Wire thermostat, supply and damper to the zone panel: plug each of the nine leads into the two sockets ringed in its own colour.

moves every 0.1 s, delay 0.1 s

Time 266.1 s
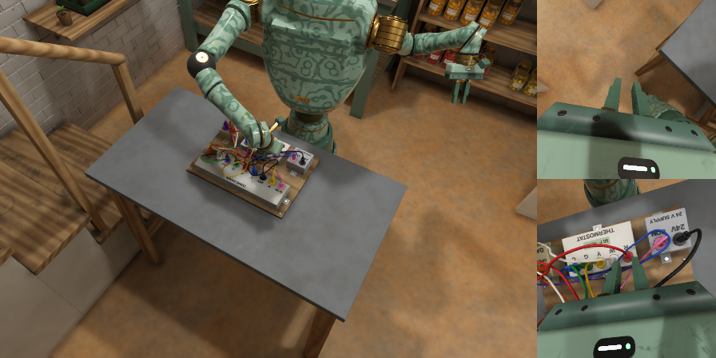C555 R509781475525586544587500450020e450707501 L668742499500586449400500500020e639740576

R505516508
R504515508
R503510505
hold
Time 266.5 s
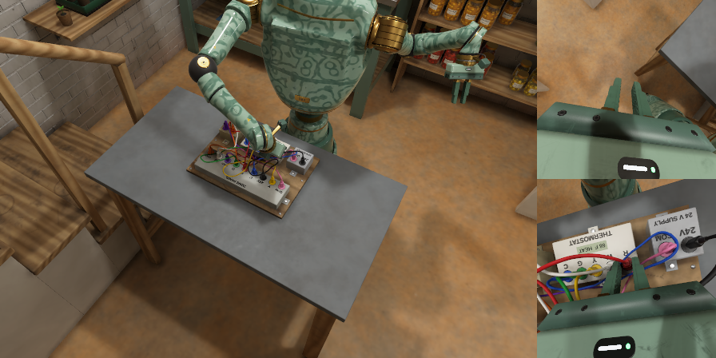C555 R511787478525586544587500450020e450711501 L668742499500586449400500500020e639740576

hold
R499500501500500500480
hold
hold
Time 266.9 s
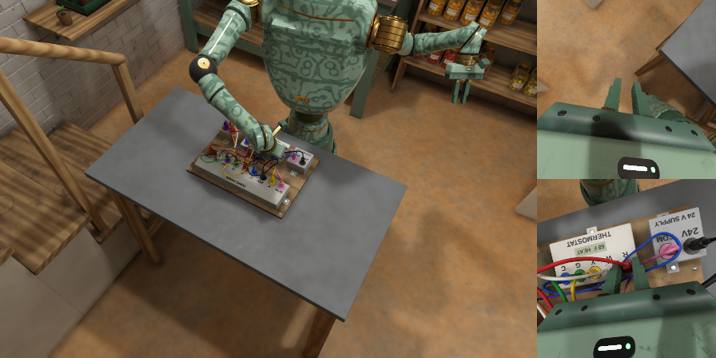C555 R512787479525586544586500450016e450711501 L668742499500586449400500500020e639740576

hold
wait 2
R500503500
R500506500
R500509500
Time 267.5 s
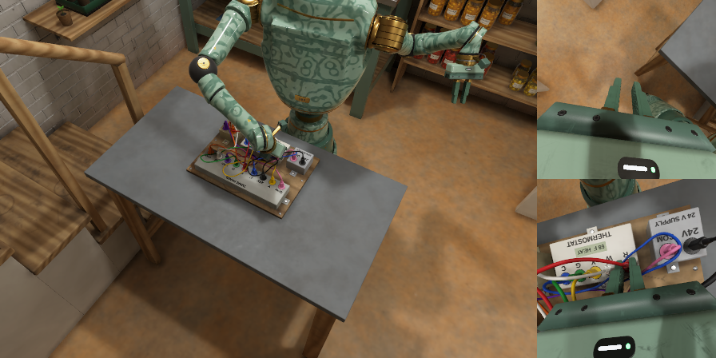C555 R512787479526586544586500450011e450711501 L668742500500586449400500500020e639740576

R499511500
hold
R499510501
R499506501
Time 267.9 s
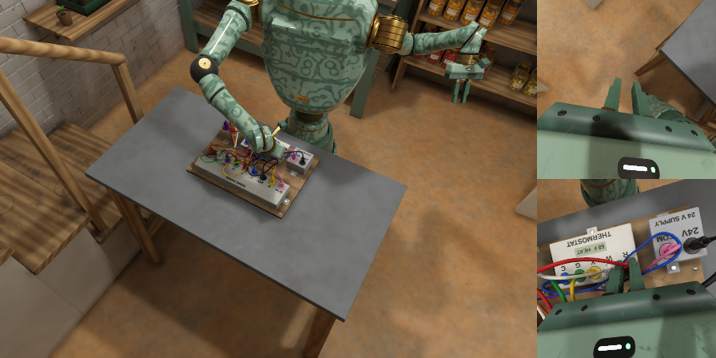C555 R512788479526586545586500450011e451711501 L668742500500586449400500500020e639740576

R499502501
hold
R500501501
hold
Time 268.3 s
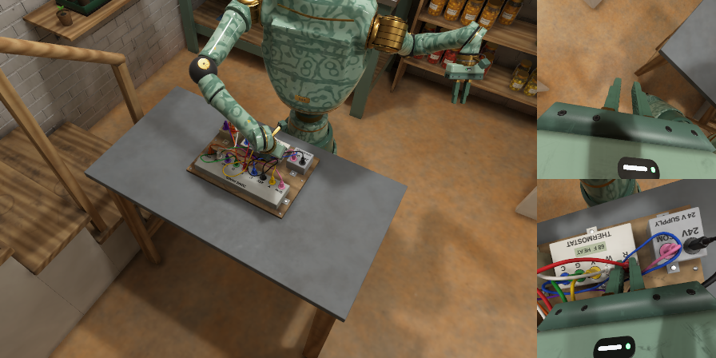C555 R512788479526586544586500450011e450711501 L668742499500586449400500500020e639740576

hold
R499501501500500501510
R499501501500500501509
R500500500
